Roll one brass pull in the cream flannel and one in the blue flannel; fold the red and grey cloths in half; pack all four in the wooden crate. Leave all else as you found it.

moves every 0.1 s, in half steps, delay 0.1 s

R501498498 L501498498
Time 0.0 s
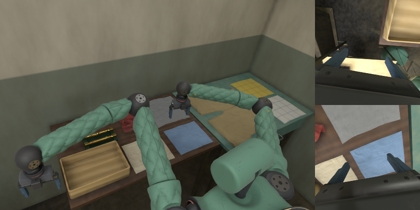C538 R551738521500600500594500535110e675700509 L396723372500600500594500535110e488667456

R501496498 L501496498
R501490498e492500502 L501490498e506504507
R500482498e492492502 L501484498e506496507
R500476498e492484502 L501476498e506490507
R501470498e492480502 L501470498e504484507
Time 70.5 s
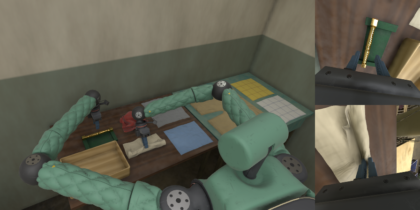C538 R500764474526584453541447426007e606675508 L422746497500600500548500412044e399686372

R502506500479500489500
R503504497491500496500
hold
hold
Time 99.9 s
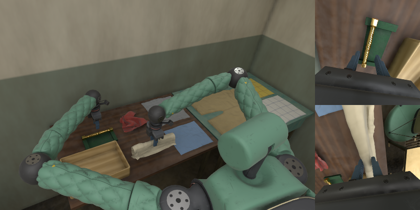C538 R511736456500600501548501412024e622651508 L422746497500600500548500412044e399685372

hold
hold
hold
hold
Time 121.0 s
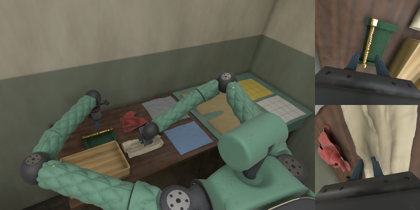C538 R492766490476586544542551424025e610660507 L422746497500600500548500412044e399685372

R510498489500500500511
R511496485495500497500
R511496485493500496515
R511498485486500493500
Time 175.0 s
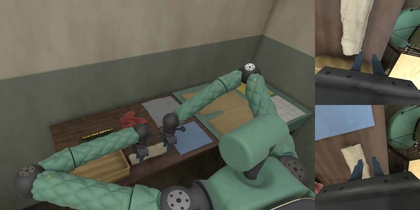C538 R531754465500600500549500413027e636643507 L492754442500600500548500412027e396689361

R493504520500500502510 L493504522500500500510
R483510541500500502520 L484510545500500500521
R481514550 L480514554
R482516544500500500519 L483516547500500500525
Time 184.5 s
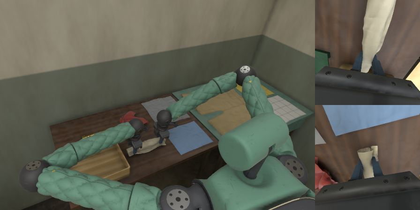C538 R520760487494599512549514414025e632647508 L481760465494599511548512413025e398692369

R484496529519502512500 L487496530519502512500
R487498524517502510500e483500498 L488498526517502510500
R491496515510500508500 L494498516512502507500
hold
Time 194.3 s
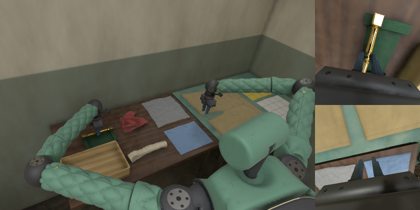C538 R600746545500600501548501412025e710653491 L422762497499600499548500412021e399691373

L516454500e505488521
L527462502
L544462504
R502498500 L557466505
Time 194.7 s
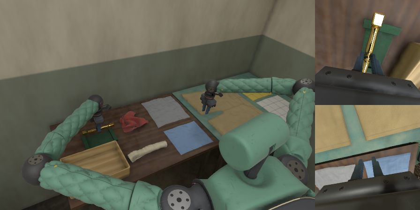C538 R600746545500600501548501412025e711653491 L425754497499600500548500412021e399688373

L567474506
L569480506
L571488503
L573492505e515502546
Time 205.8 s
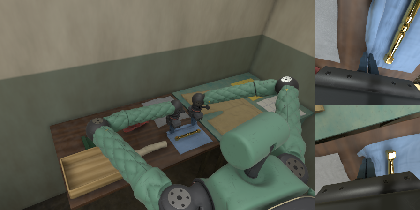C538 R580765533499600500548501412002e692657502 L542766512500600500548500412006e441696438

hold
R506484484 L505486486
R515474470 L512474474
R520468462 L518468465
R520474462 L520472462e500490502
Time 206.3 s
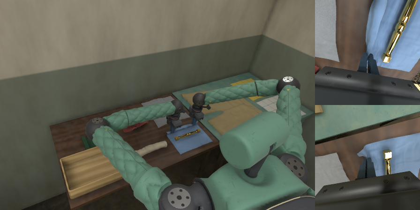C538 R582763530499600500548501412002e695656500 L543764510500600500548500412006e440695438

R519482460 L520480462
R519490460e511498493 L520490462
R519498460 L521498460
R519502460 L519504458
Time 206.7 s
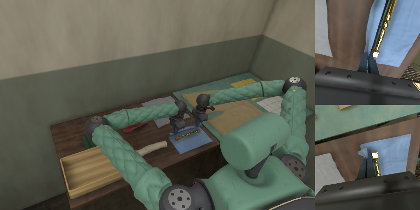C538 R586759523499600501548501412002e700654497 L547760502499600500548500412006e440693437

R520508464e518528498 L518508463
R515512470e519546502 L515514470
R512520474e514546505 L512520474
R508524482e499528506 L508524482
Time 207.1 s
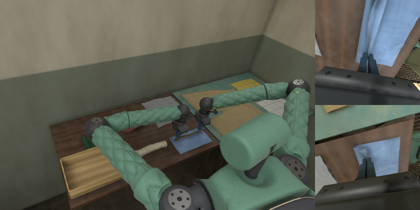C538 R590761516499600500548501412002e705658496 L551762495500600500548500412006e440695437

R505526486 L505526486
R501526489 L501532489
R501530496 L501536494
R502532500498500499512 L499538496496500499510
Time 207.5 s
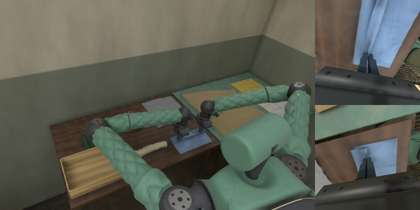C538 R591764513499600502548502412002e707661496 L552764493499600502548502412006e440696437

R503532497 L501538494494500499508
R504530493496500499514 L502538491494500499510
R504532493 L501536489
R504532493 L503536489
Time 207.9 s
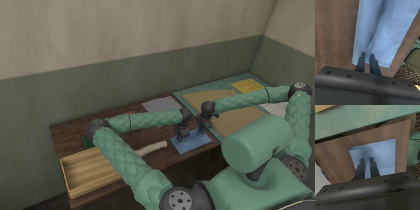C538 R591764512499600503548503412015e707662495 L553764492498600502548503412014e441697438

R506530490495500497500 L505536486
R509530485 L506536482
R512530481 L507536480
R512528481 L509534477
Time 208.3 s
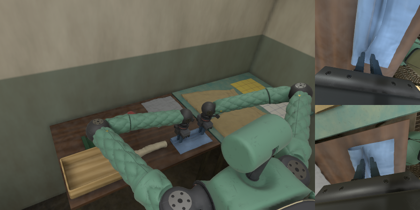C538 R592764511499600503548503412014e708662495 L554764490498600503548503412015e441697438

R507502480 L509504479
R510492475 L510498475e502500501
R510492473 L510498473500500498500
R511492477500500500504 L510496475500500498504
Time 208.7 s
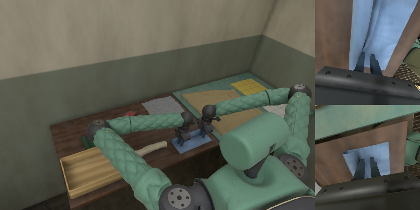C538 R595769507500600501548501412016e711664494 L556769487499600500548501412016e441699438

R511490477 L512492472
R512486474500500500509 L515484470500500500509
R515482468e508494492 L516480465500500500500
R515484468 L517482467
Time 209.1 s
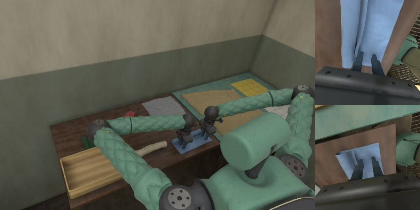C538 R597767503499600501548501412025e713663492 L558768482499600500548500412025e441699438

R511488477 L511490477
hold
R500498498
hold
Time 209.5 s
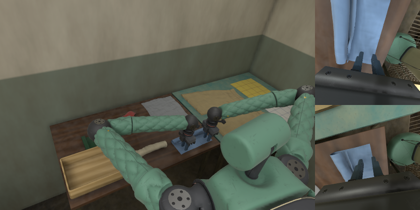C538 R599765499499600501548501412025e716662490 L560765478499600500548500412025e442698439

L499498496
hold
hold
hold
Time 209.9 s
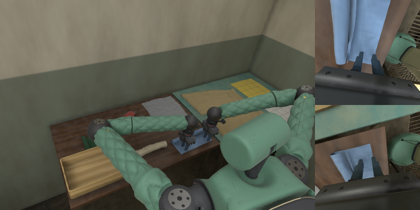C538 R599765499499600501548501412025e716662490 L560765477499600500548500412025e442698439

hold
R500508498 L503508495
R500516498500500500497 L504516493
R501522498 L506520492
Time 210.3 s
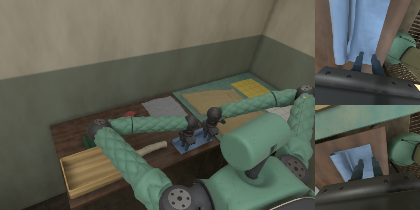C538 R599766499499600501548501412025e716663490 L561767477499600500548500412025e442699439

R500518500e494528508 L504516493
R500510500e498524507 L503510495
R500502498500500500496e493514506 L499502496500500500493
R498502500e489506507 L498502499
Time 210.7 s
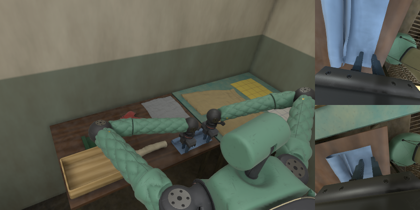C538 R599769499499600500548501412018e716666491 L562769476499600500548500412025e443701439

R497502503500500500492 L496502501500500500490
R497502505 L497502503500500500491
R497502503500500500495 L497502505500500500493
R497502505502500500495 L495502505500500500495
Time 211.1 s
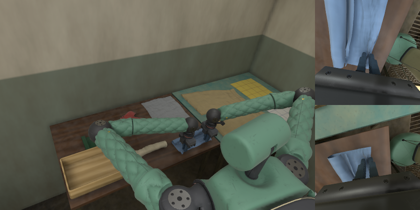C538 R599769500499600500548501412003e716666491 L561769477499600500548500412006e443701439

R495502505 L495502505
hold
hold
hold
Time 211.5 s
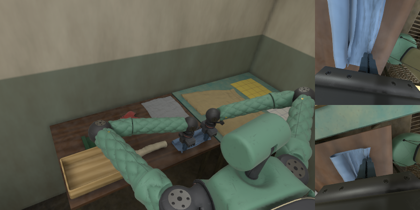C538 R598769501500600501548501413003e715666492 L561769478499600500548500412002e442701439

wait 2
R497492503 L495494505
R496484507 L492486510500500500500e498488500
R491476513 L489478515
R491474513500500500500 L489474513
R492480508 L494480508
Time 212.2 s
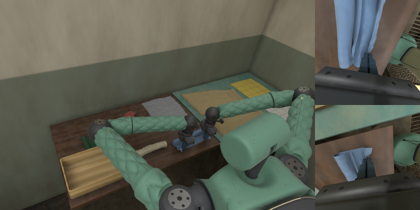C538 R598767503500600501548501412003e714665492 L560767480499600500548500412002e442698439

hold
hold
hold
hold
hold
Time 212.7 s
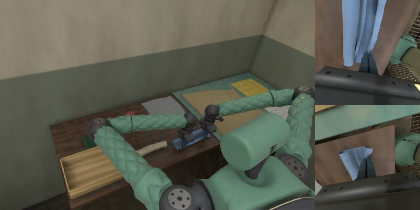C538 R597765504499600501548501413003e714664492 L559765481499600500548500412002e442697439

R499498496 L498498499
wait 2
R500498498
hold
R498496500 L498496500
R492484510 L494486508
R486474520 L488474517
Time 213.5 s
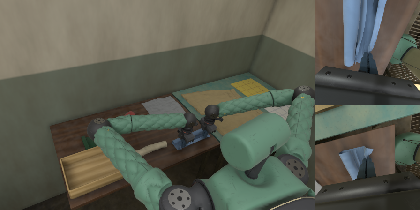C538 R597765504499600501548501413003e714664492 L559765482499600500548500412002e442697439

R482470527 L482470527
R480474530 L481474531
R479480534 L479482534
R479488534e469492516 L481490531
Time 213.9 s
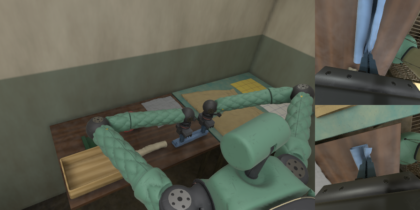C538 R593760511500600501549501413003e712663493 L555760488499600500548500412002e441694438

R479496532 L481496531
R480498530 L482500529
R483504525 L482504527
R487504522 L486506520
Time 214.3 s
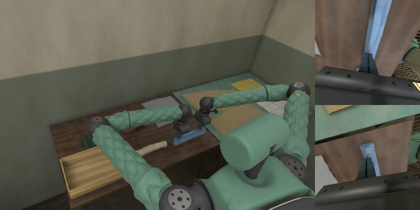C538 R589760517500600500548501413003e707661495 L552760495499600500548500412002e440694438

R493502512 L491504513
R497500503
hold
hold
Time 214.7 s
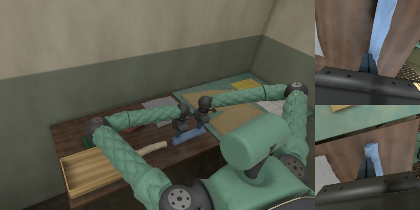C538 R588761520500600500548501412003e705662497 L550761497499600500548500412002e440695438

hold
R495500503 L497500503
R492504510 L494504510e505500505
R491510513 L493510512e505508503
R494514510 L492514510e505512503
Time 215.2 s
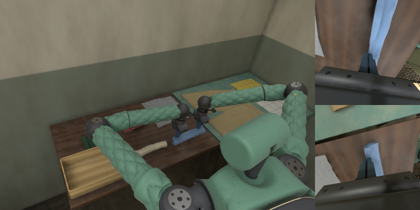C538 R587761521500600501548501413003e704662497 L550762498499600500548500412002e440695438

R495514505 L493518506
R497518503 L495518503
R496520501 L496522501
R498526500 L496528501
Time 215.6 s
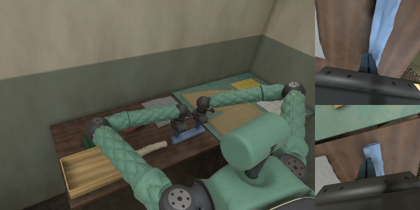C538 R586764523500600501548501413003e702663498 L549764500500600500548500412002e440695438

R500530500 L498532500
R500532498 L498536499
R501532496
R502530493500500500512 L502532493498500500512
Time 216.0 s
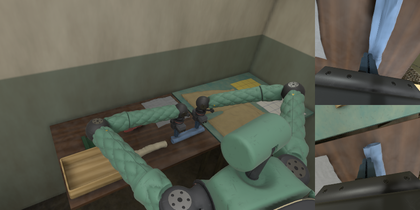C538 R585764524500600501548501413002e701664499 L548764501500600500548500412002e441696438

R498500500 L500502498
R498494500500500500514 L498498499502500500514
R494494501500500500500 L494498501
R495496503 L495500503
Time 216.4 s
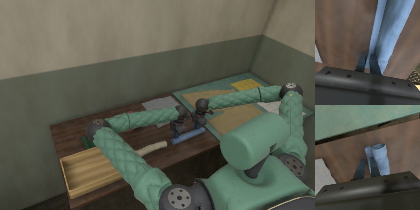C538 R586769524500600500548500413016e701666499 L548769502500600499548499412016e441698438

R494498508 L493500506
R494498510 L492498508
R490496511 L491496513
R491496513 L491496515
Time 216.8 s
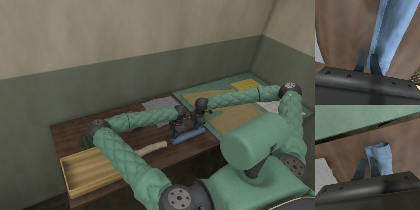C538 R585769526500600500548500412017e699666500 L547769503500600499548500412016e440698437

R489496515 L491498515
R489498515e476500510 L489498515
R489498515e476500510 L489498515
R489496515 L489498515
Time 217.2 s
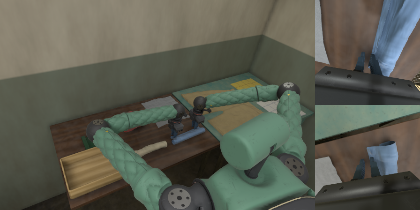C538 R583769529500600500548500413017e697665501 L545769506500600499548500412016e441699438

R489496515 L489498515
R491494513500500500506 L491496513500500502506e505498505
R492486510 L492484510e508490508
R496472507502500500522 L496472507500500500522
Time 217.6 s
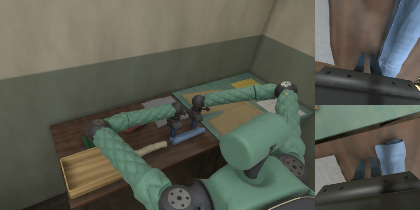C538 R581768533500600500548500413017e694665502 L543769510500600499548500412016e441698438

R500458498 L500458498
R503446489500500500516 L503446489502500500516
R510450475 L510450475
R518462465 L516464465
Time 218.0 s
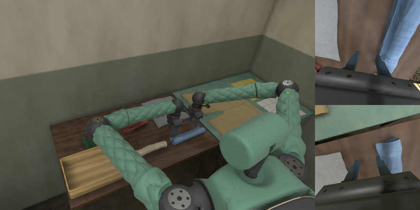C538 R581761533500600501549501413054e696662501 L543761510500600500548500412054e441694438

R514480472 L514480474
hold
R500498498 L500498498
hold
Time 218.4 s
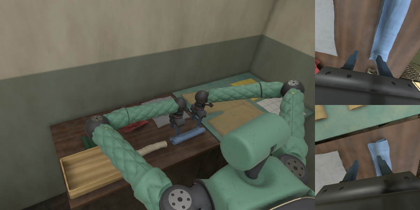C538 R583757528500600500549501413054e700661499 L546757506499600500548500412054e440692438

hold
R499496496
R499496496
R499496496 L501494498
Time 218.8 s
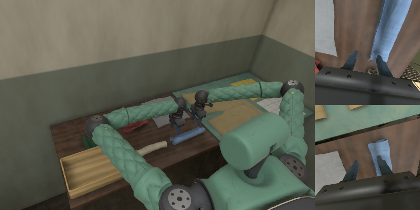C538 R583756528500600500549500413054e700660499 L546757506499600500548500412054e440692438

hold
L500496498
hold
hold
R514502472e506502499 L513504470
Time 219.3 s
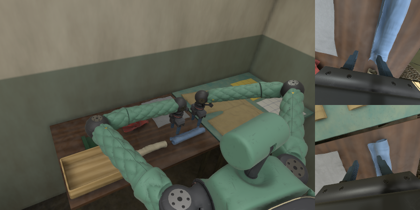C538 R583756528500600500549500413054e700660499 L546757506499600500548500412054e440692438

R528510446e522504490 L526510448
R531514441 L529514443
R522516455 L522516455e507516504
R512518474 L514520472e507514504
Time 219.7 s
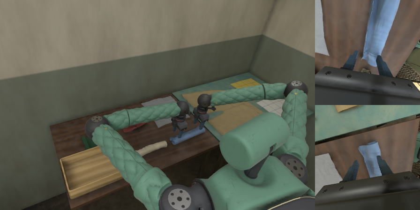C538 R587759521499600501549501413054e705661496 L550759498499600500548501412054e440693438

R505520486 L507522486e507518504
R502524491 L502524491e505518503
R502524491 L501524494
R501524494 L501522496
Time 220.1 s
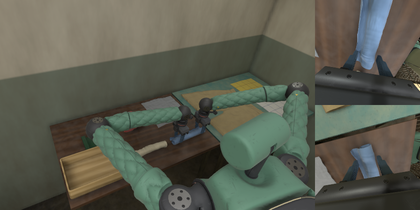C538 R589763517500600500549500413054e706663496 L552764495499600500548500412054e440695438

R501524496 L501524496
R500516498 L499516496
hold
hold
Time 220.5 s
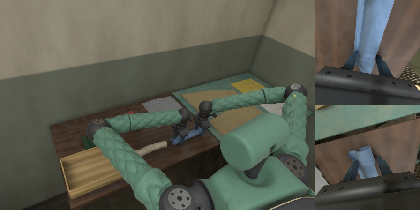C538 R590769517500600500548500413054e705665497 L552769494499600500548500412054e441698438

R499496496500500500492 L500498498500500500492
L500498498
hold
hold
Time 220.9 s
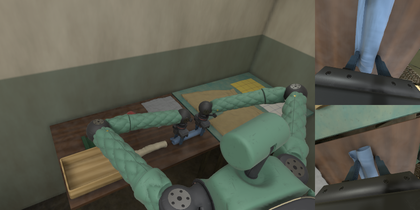C538 R590768516500600500548500413046e705665497 L552769494499600500548500412046e441698438

R500496498502500500491 L498496499500500500491
hold
L499498496
hold
